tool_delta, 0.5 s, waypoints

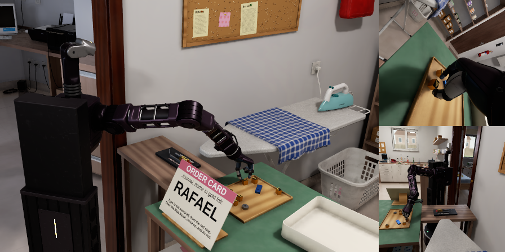R 264 915 1566, 11 97 -23, 91 0 42, 16, tips 13 19 104, 13 60 105, 5 36 62, -8 34 55, -18 33 50. Base. Camera 1805, 1 40 92, 100 -3 0

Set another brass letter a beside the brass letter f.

R503501511500500500493t500504500i500494500m500500500l500500500 B500500500
